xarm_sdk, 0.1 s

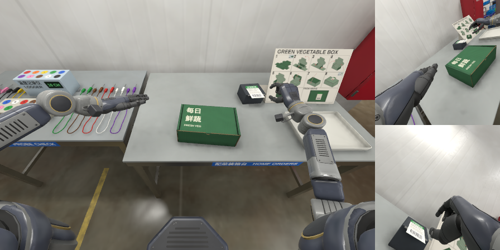R 678 -413 161, 81 11 -57, 57 7 82, 18, tips 15 24 125, 15 69 125, 6 43 74, -10 40 66, -22 39 60. L 492 212 173, 5 -32 -95, -87 46 -20, 29, tips 55 -104 74, 27 -142 99, 4 -154 102, -18 -145 97, -40 -123 85. Base. Head 0 50. Camera 110 0 588, 64 0 -77, 0 -100 0
right.set_servo_cartesian([678.3, -413.4, 161.1, 124.9, -0.4, 97.7])
right.set_gripper_position(155)
right.move_thumb(15.0, 23.8, 124.6)
right.move_index(14.8, 69.4, 125.3)
right.move_middle(6.3, 43.2, 74.4)
right.move_ring(-9.7, 40.1, 65.9)
right.move_little(-21.7, 38.5, 59.9)
left.set_servo_cartesian([491.7, 212.1, 173.3, -168.0, -14.7, -121.0])
left.set_gripper_position(256)
left.move_thumb(55.2, -103.7, 74.3)
left.move_index(26.5, -141.6, 99.5)
left.move_middle(4.3, -153.5, 102.0)
left.move_ring(-17.9, -145.2, 97.3)
left.move_little(-39.6, -122.6, 85.4)
base.move(0.0, 0.0, 0.0)
head.move(0.0, 49.9)

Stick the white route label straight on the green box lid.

right.set_servo_cartesian([685.5, -409.7, 126.1, 125.0, -0.4, 96.7])
right.move_thumb(15.1, 23.8, 124.7)
right.move_index(14.6, 68.6, 124.7)
right.move_middle(5.9, 43.3, 74.8)
right.move_ring(-9.7, 40.2, 65.8)
right.move_little(-21.4, 38.4, 59.8)
left.set_servo_cartesian([492.1, 212.2, 173.1, -168.1, -14.7, -121.0])
left.set_gripper_position(254)
left.move_thumb(54.7, -103.9, 74.5)
left.move_index(26.9, -143.8, 96.0)
left.move_middle(4.3, -153.8, 101.8)
left.move_ring(-17.8, -145.1, 97.4)
base.move(0.1, 0.0, 0.0)
head.move(0.0, 49.8)
